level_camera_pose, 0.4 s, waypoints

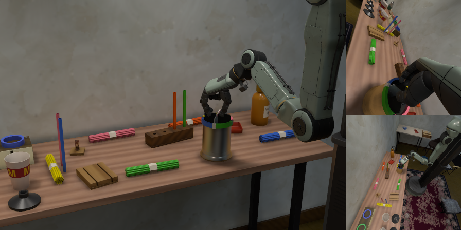R 164 617 1647, 3 97 26, -95 -6 32, 27, tips 19 33 149, 31 79 150, 8 79 150, -13 48 78. Camera 814, 0 36 93, 100 0 0
R541654662503597526405494532027t500500500i500500500m500500500r500500500

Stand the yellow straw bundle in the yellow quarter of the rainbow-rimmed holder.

R509644652499596527401497510044t500491500i500508500m500508500r500501501
